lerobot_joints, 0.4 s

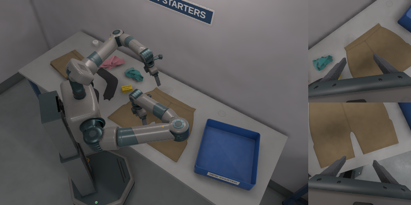R joints 99 22 -94 139 -90 86 -69, 379 -56 214, 9 -1 -100, 12 -99 2, 107. L joints 93 43 -79 120 83 -99 82, 577 205 291, 26 4 -96, 11 -99 -1, 107. Torso joints 755. Base. Camera 103 -943 1565, 24 58 -78, 93 -36 2
{"right_j1.pos": 98.7, "right_j2.pos": 21.6, "right_j3.pos": -94.2, "right_j4.pos": 139.5, "right_j5.pos": -89.9, "right_j6.pos": 86.1, "right_j7.pos": -69.3, "right_grip.pos": 83, "left_j1.pos": 93.3, "left_j2.pos": 43.4, "left_j3.pos": -78.7, "left_j4.pos": 120.2, "left_j5.pos": 83.1, "left_j6.pos": -99.0, "left_j7.pos": 81.6, "left_grip.pos": 83, "t1.pos": 755.3, "forward.pos": 0.0, "left.pos": 0.0, "turn_left.pos": 0.0}

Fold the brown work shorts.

{"right_j1.pos": 94.9, "right_j2.pos": 7.2, "right_j3.pos": -95.4, "right_j4.pos": 135.8, "right_j5.pos": -91.9, "right_j6.pos": 84.8, "right_j7.pos": -65.9, "right_grip.pos": 75, "left_j1.pos": 90.2, "left_j2.pos": 47.6, "left_j3.pos": -81.1, "left_j4.pos": 121.6, "left_j5.pos": 75.9, "left_j6.pos": -96.7, "left_j7.pos": 85.0, "left_grip.pos": 76, "t1.pos": 754.3, "forward.pos": 0.0, "left.pos": 0.0, "turn_left.pos": 0.0}
